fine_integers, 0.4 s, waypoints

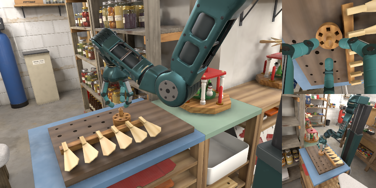R 470 165 913, 0 -1 -100, -85 52 0, 44, tips 0 -30 153, 26 15 152, -26 15 153. Base. Camera -216 317 1213, 88 -30 -36, -35 -94 -6
47000,16534,91345,15382,-27331,86,4399,0,-3033,15279,2617,1511,15232,-2628,1517,15267,0,0,0

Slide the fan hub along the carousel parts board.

46984,16493,87646,15543,-27337,-3,4440,0,-3032,15283,2626,1474,15238,-2642,1537,15269,-1,0,3
